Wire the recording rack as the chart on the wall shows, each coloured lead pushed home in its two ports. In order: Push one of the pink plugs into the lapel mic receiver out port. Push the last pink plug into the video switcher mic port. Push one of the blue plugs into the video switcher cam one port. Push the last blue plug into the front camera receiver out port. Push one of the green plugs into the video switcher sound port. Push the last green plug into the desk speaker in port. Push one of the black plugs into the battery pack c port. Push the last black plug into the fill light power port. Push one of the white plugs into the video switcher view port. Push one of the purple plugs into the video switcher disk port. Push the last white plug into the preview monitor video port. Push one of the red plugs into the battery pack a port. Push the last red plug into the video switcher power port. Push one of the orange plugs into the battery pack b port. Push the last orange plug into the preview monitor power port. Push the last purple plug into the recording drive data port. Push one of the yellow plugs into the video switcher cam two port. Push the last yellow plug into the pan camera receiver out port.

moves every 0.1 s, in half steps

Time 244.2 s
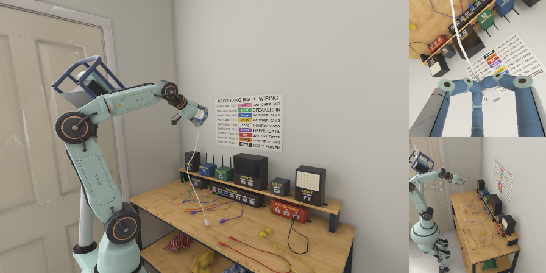C509 R494521500554559560507426567005t500501632i515508632m488506631e394512415

R467570546486500513500i493497496m505498497
R472570546487500511500i494497496
R476572546487498511500t500502499i496498498m502499499
R481576545486498513500t500502498
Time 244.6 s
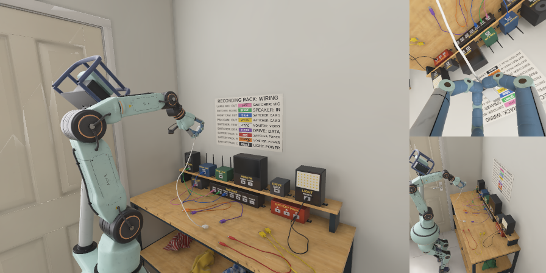C509 R489538510548570553512435575005t500501632i515508632m488506631e405511409

R489576544488500514500
R497576546489500512500i495498497m503499498
R502576545489500512500t500503498m504499498
R508578543489500512500t500504497i494497496m505498497
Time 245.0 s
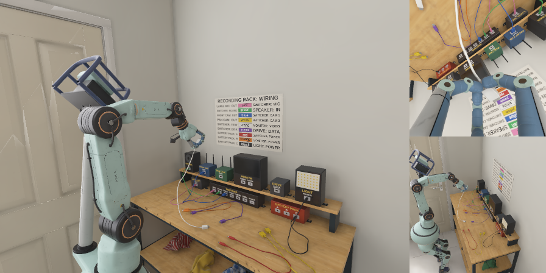C509 R488555520542578546518443580005t500501632i515508632m488506631e414509416

R510578543488500509500i493497496
R512578544488498509500t500504496i492496495m506497496
R515576543489500512500t500502498i496498498m502499499
R518576538489500512500
